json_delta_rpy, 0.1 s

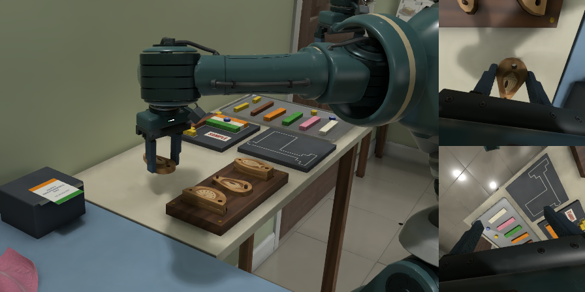R 412 -64 1060, 0 0 -100, 0 100 0, 110. L 397 417 887, 2 2 -100, -22 98 1, 52. Base. Camera -534 848 1384, 78 -48 -41, -51 -86 4

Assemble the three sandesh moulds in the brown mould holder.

{"left": {"position": {"x": -14.4, "y": -17.0, "z": -0.2}, "rotation": {"roll": -0.1, "pitch": 0.0, "yaw": 1.9}, "grip": 0.37}}
